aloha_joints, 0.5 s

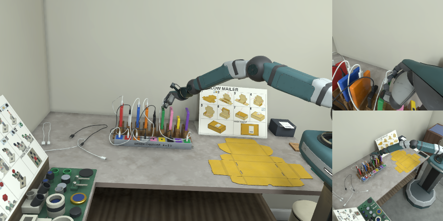R joints 53 74 49 6 47, 580 -642 183, 57 -2 -82, 1 -100 4, 2, tips 18 36 107, 18 59 108, 7 45 62. Torso joints 767. Base. Camera 695 742 707, -9 -93 -37, -99 6 10
[0.932, 1.295, 0.858, 0.106, 0.824, 0.02, 0.018, 0.036, 0.107, 0.018, 0.059, 0.108, 0.007, 0.045, 0.062, 0.767, 0.000, 0.000, 0.000]

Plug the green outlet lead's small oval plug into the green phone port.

[0.930, 1.317, 0.840, 0.101, 0.817, 0.00, 0.021, 0.058, 0.091, 0.023, 0.039, 0.094, 0.007, 0.045, 0.062, 0.767, 0.000, 0.000, 0.000]
